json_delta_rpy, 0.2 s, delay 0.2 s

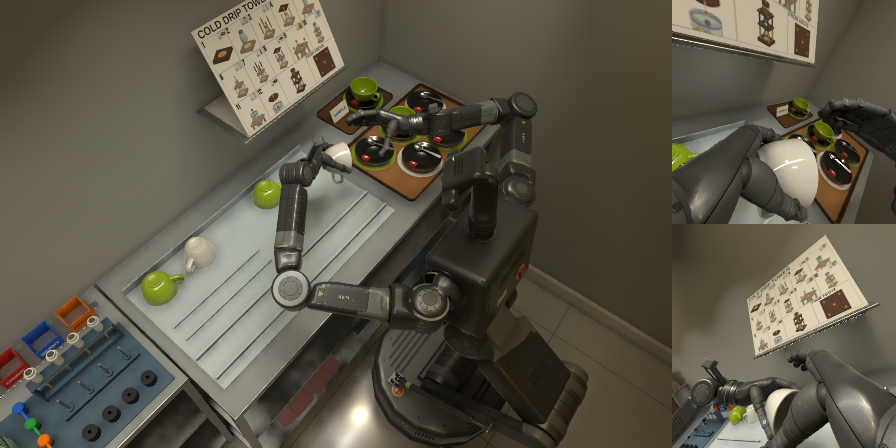R 493 -74 305, 20 94 -27, 95 -12 28, 96, tips 15 -21 118, 21 114 119, 4 115 120, -13 116 117, -27 109 99. L 539 -19 226, -42 -72 -55, -89 44 11, 87, tips 14 4 125, 21 -98 125, 4 -97 125, -12 -92 122, -28 -93 108. Base. Camera -79 754 1284, 37 -45 -81, -77 -64 0

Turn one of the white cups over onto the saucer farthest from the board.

{"left": {"position": {"x": -6.5, "y": 0.9, "z": 12.8}, "rotation": {"roll": -5.2, "pitch": 5.8, "yaw": 2.8}, "grip": 0.75}}
